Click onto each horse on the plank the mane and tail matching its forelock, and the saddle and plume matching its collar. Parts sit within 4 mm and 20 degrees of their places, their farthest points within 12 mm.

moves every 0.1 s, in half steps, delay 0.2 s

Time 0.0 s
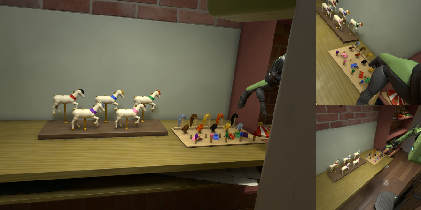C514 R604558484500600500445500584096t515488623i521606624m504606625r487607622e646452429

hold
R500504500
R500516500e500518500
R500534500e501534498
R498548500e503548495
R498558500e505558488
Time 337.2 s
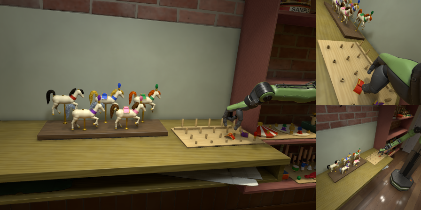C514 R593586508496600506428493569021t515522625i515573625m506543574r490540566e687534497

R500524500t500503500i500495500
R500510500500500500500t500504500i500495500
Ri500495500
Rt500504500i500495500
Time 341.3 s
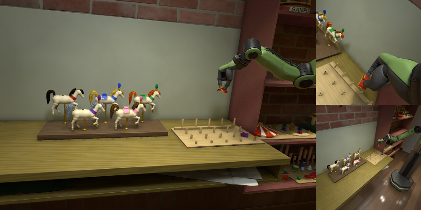C514 R580541519499599514452488587004t516534624i516560625m507545563r490543556e661520501

B539500500
B544500500
B549500500
B553500500
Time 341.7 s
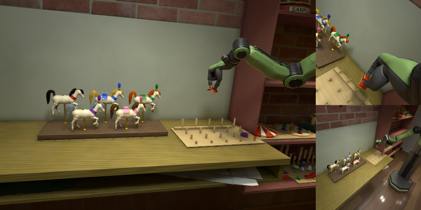C514 R568541517499599514452488587004t516534624i516560625m507545563r490543556e648520499

B557500500
B561500500
B565500500
B568500499
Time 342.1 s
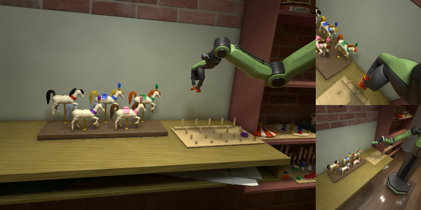C514 R544541512499599514452488587004t516534624i516560625m507545563r490543556e626520495

B570500499
B572500499
B574500500
B576500500
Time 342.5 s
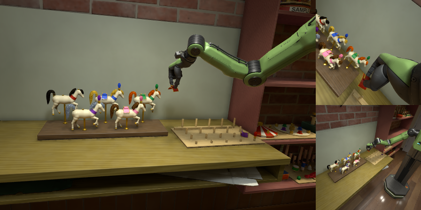C514 R517541508500599514452488587004t516534624i516560625m507545563r490543556e599520490

B577500500
B577500500
B577500500
B576500499
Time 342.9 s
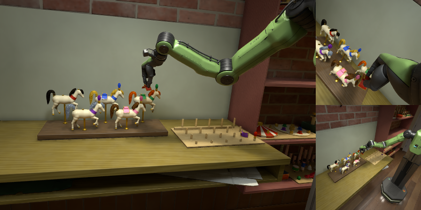C514 R486541502500599514452488587004t516534624i516560625m507545563r490543556e568520484

B575500499
B574500499
B573500500
B571500500
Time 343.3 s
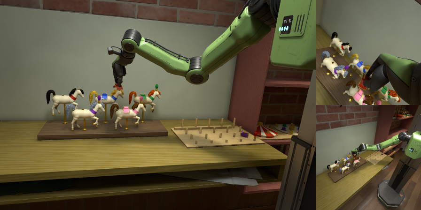C514 R454541497500599514453488587004t516534624i516560625m507545563r490543556e536520479

B568500500
B564500499
B560500499
B557500500
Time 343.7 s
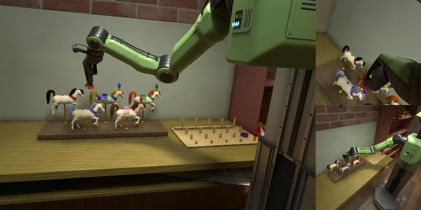C514 R428541492500599514453488587004t516534624i516560625m507545563r490543556e507520473

B553500500
B549500500
B544500500
B539500500
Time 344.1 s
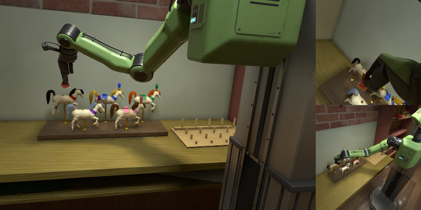C514 R401541487500599514453488587004t516534624i516560625m507545563r490543556e483520469

B533500500
B528500500
B523500500
B517500500
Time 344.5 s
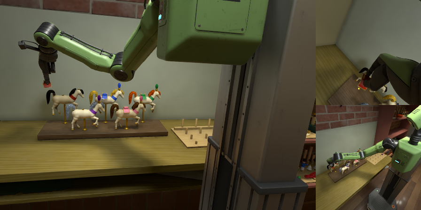C514 R386541485500599514453488587004t516534624i516560625m507545563r490543556e467520466

B511500500
B505500499
Rt502510497 B501500491
B499500475
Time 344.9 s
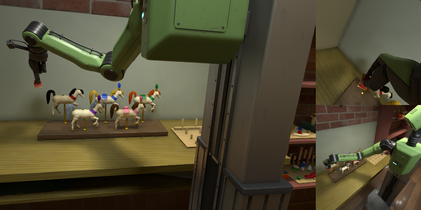C514 R377542483500599514453488587004t516534624i516560625m507545563r490543556e459520465

R504498502500502500500 B500500458
R502500503 B500500449
B500500454
B500500469
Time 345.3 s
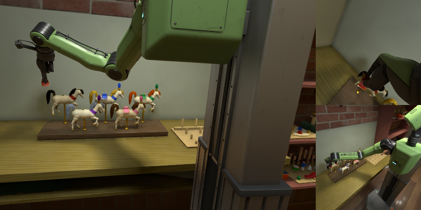C514 R384541492501599514459488590004t516534624i516560625m507545563r490543556e465520469

hold
R497498494
R497500497
hold
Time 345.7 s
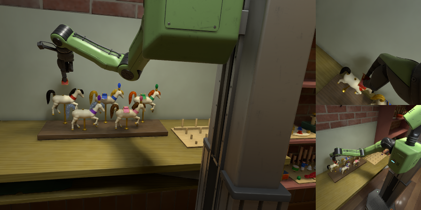C514 R396541506502599513468488594004t516534624i516560625m507545563r490543556e474520474

hold
hold
hold
hold
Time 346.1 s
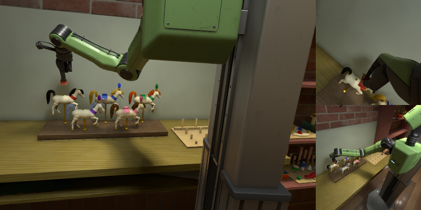C514 R395541505502599513468488594004t516534624i516560625m507545563r490543556e473520474

R493506510497506503500
R487514521494512503500
R482534530490516504500
R482548530492516506500
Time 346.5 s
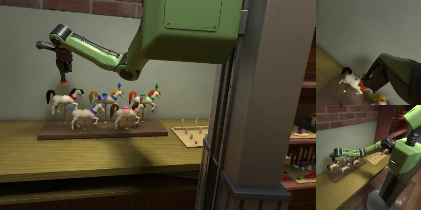C514 R395542505502599513469488594004t516534624i516560625m507545563r490543556e473520474

R487550521493510504500
R494540509497502503500
R500528500
R503520500
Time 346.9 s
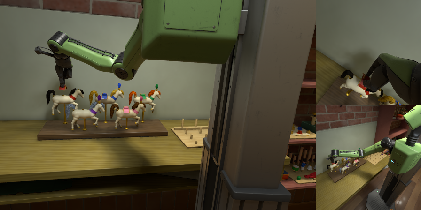C514 R392549510500600507478493597004t516534624i516560625m507545563r490543556e469520472

R501516501
R500516500500498500500
R499514499
R500514500
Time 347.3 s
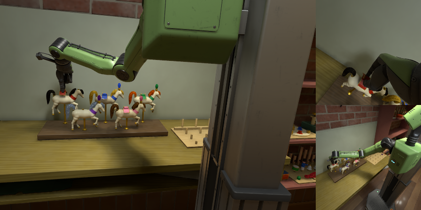C514 R392555511499600506478494597004t516534624i516560625m507545563r490543556e470521471

R500512500
R501512499500500500500
hold
R501504499500500500500
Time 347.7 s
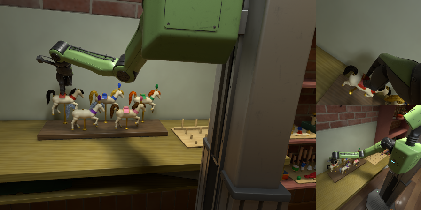C514 R392558511499600505477494597004t516534624i516560625m507545563r490543556e471522471

hold
hold
R500514503500498500500t500514496i502484494
R500526506500496500500i502483493
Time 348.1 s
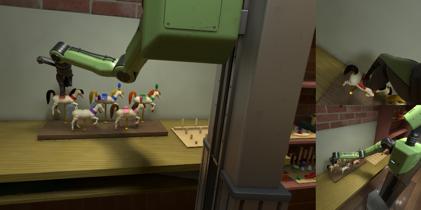C514 R391559511498600505477494597004t517534624i516560625m507545563r490543556e471522470

R502536510t501513496i502486495
R503544514500498497500t500508498i501492497m500500501r500500501
R503546514t500506499i501493498m500500503r500499502
Rt501506499m500499504r500499503
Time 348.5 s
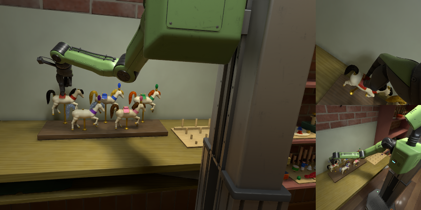C514 R391559511497600506476494597004t515533624i516560625m507545563r490543556e471522470

hold
R507544513500500497500m500500503r500499502
hold
R506540511
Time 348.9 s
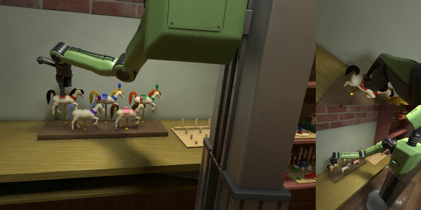C514 R391559511497600505475494597006t513531624i516560625m507544566r490542559e470522470

R506522506
R506506500500500497500
R506502500
R506500500
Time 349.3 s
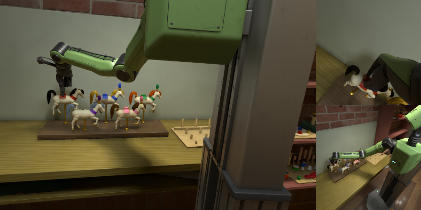C514 R391559511498600505475494597006t513531624i516560625m507544568r490541560e470522470

Rr500500501
R503502500500500500500
Rt501505498i501494498
Rt500502500i500498500
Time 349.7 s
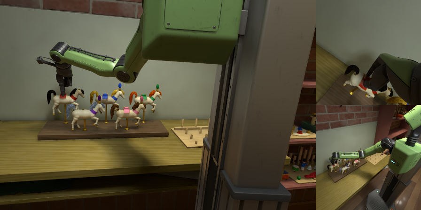C514 R391559511499600506476494597005t514532624i516560625m507544568r490541560e471522470

Rt500499500i500501500r500500499
Rt500498500i500502500
Rt500496500i499503500
Rt500495500i499505500
Rt501486500i500514500m500500502r500499503
Rt501484500i500512500r500499504
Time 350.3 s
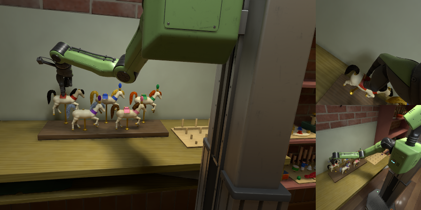C514 R392559511499600506476494597008t514531624i515562625m507544568r490541560e471522470

Rt501489500i500508500m500500502r500499505
Rt500498500m500499504
R500496500
R500478500503500500500t500503500r500500501
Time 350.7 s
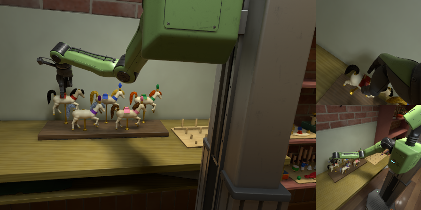C514 R392560511499600506476494597029t515516624i515575626m507544570r490540564e471522470

R501456499
R513442487506500497500
R528442471507498496500
R550462451510492496500
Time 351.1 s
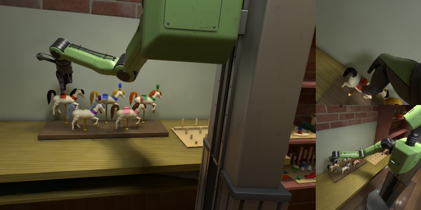C514 R392555511499600507476493597026t515519624i515575626m507543574r490540566e471522471

R569486436511488497500
R580500430511486497500
R576504431508486497500
R560504444506488497500
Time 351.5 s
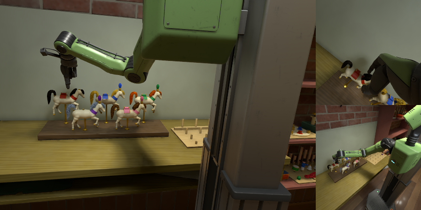C514 R403547500501599515470486594025t515519624i515575626m507543574r490540566e480523475

R542504460503490500500
R521504479
R506502491
hold
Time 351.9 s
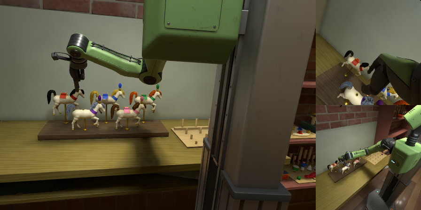C514 R415547491500598520462481591025t515519624i515575626m507543574r490540566e493524478

hold
hold
hold
hold
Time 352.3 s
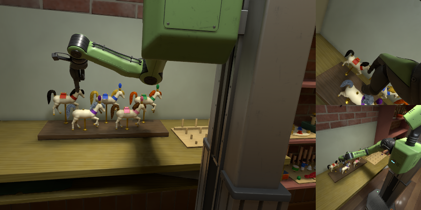C514 R415547490500598519462482591025t515519624i515575626m507543574r490540566e494524478

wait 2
B498500498
B491500490
B481500478
R506498500500500500500 B471501466
R510496501 B461502456
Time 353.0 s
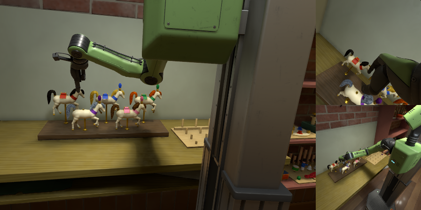C514 R417548491500598519463482591025t515519624i515575626m507543574r490540566e496524478

B453502447
B445503440
B440504432
R504498498 B434504426
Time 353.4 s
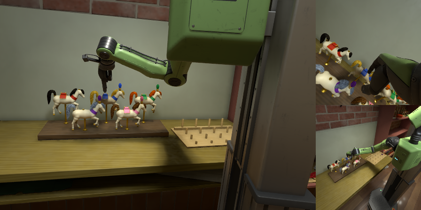C514 R447548503503598519474482595025t515519624i515575626m507543574r490540566e524524480

R505498499 B431505423
B429505421
B430505420
B431505423
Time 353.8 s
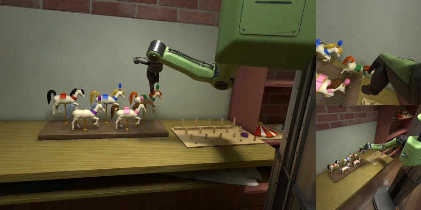C514 R503548514507598518495482598025t515519624i515575626m507543574r490540566e573524475

B433505424
B437505429
B443504436
B449503445
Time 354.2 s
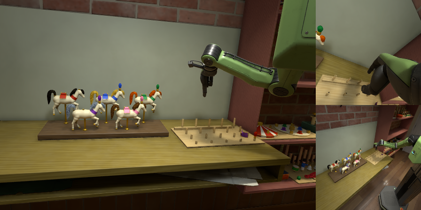C514 R565548512511598516517482597025t515519624i515575626m507543574r490540566e624524458

B457503454
B466502463
R496500502 B476501475
B486501487
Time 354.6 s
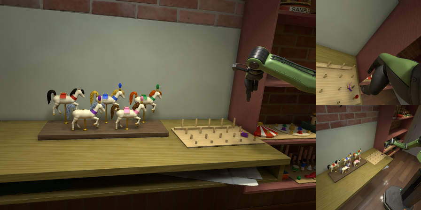C514 R610547501513598514534482592025t515519624i515575626m507543574r490540566e659524438

hold
R494502504
hold
R500500500
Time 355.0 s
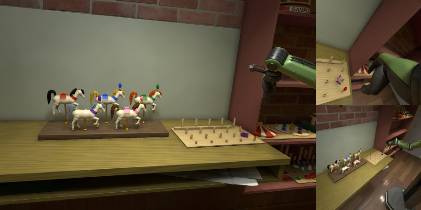C514 R622547496514598514538482591025t515519624i515575626m507543574r490540566e668524431

hold
hold
hold
hold
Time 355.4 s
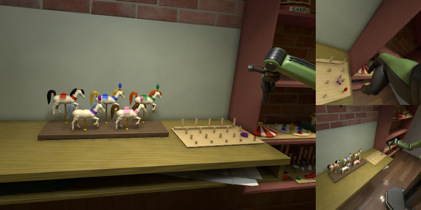C514 R622547496514598513538482591025t515519624i515575626m507543574r490540566e668524431

R500518504498498500500
R500538508496496500500
R500560512494492502500
R500574516494490504500
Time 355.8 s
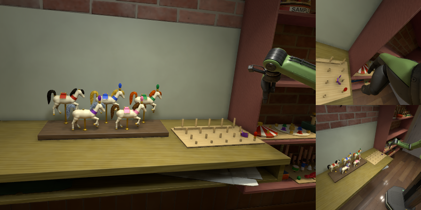C514 R622549496514598513538483591025t515519624i515575626m507543574r490540566e668524430

R500586518494490504500
R500588520496490506500
R500586518496490508500
R502576516498492508500
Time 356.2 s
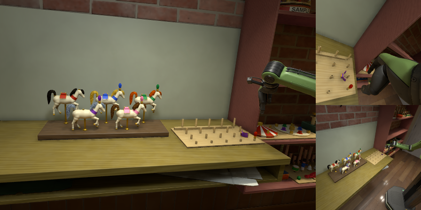C514 R622563500512599509533487594025t515519624i515575626m507543574r490540566e668528426

R500558512500494506500
R500538508500496506500
R500518504
R500508502
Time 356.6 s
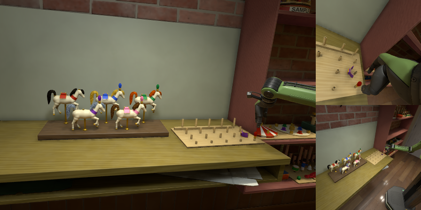C514 R622579503506600508528491596025t515519624i515575626m507543574r490540566e666531423

R500502500
R500502500
hold
hold
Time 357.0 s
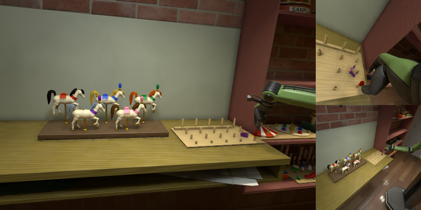C514 R622582504504600508527491596025t515519624i515575626m507543574r490540566e666532422

hold
hold
R502518500498498502500t500503500i500495500
R504538500t500504500i500494500
R504550500496498504500i500494500
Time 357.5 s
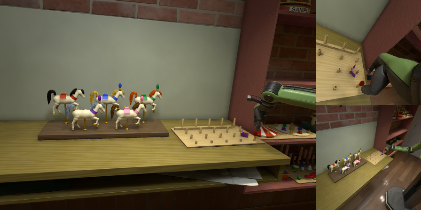C514 R622583504504600508527491596025t515519624i515575626m507543574r490540566e666532422

R502550502496498504500t500503500i500494500
R500538500t500503500i500494500
R500522500498498502500t500503500i500494500
R500510500t500504500i501494500
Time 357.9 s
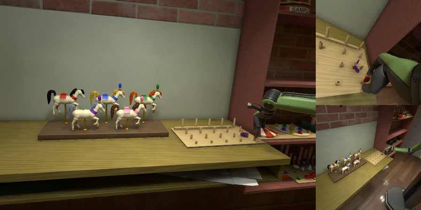C514 R623593504502600505526495597017t515523624i515567626m507543574r490540566e664534421

R500504500500500500500t500504500i501494500
Rt500504500i501494500
Rt499504500i500494500
Rt499504500i500494500
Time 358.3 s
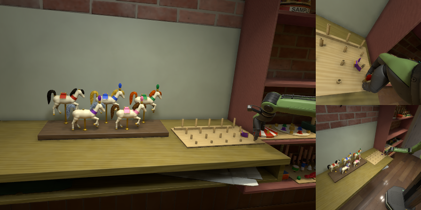C514 R623595504501600505525495597009t515527624i516560626m507543574r490540566e663534420

Rt500504500i501494499
Rt500504500i500498499
Rt501501500i501496499
Rt501506498i501492498m500500499r500500499
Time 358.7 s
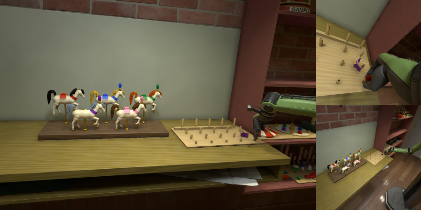C514 R623595504501600505525495597003t515531624i516554626m507543574r490540566e663534420

Rt501510497i502487496m500500497r500500497
R498500500t501512496i502487495
Rt501512496i502487495m500500497r500500497
Rm500500497r500500497
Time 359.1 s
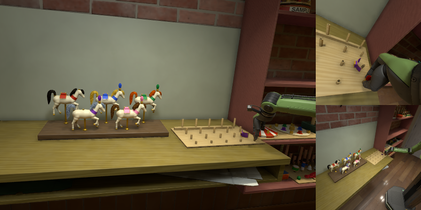C514 R623595504501600505525495597002t515532624i516553626m507543572r490540564e663534420

Rt501512497m500500497
R500494500m500500497r500501497
R500486500
R500476500502500498500m500500497r500501497
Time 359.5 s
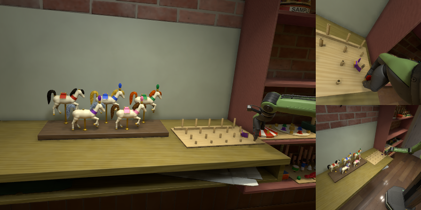C514 R623595504501600504525495597001t515532624i516553626m507543568r490540561e663534420

R498470498502500498500
R498456500504502496500
R498436502504504494500m500501498r500501498
R496418504504504490500
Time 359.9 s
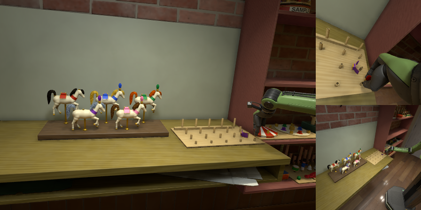C514 R623590504502600506525494597001t515532624i516553626m507543565r490541557e664533421

R492406506504504488500
R490400510504506488500
R490398512502508490500
R490400512502510492500
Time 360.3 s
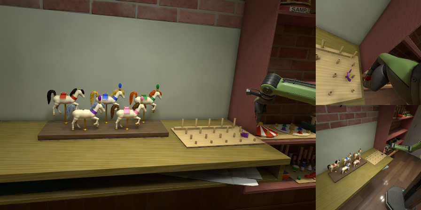C514 R622572505509599509528489595002t515532624i516553626m507544563r490542556e666530425

R490400512502508494500
R492400512504508496500
R494402512504508498500
R496416510504508500500
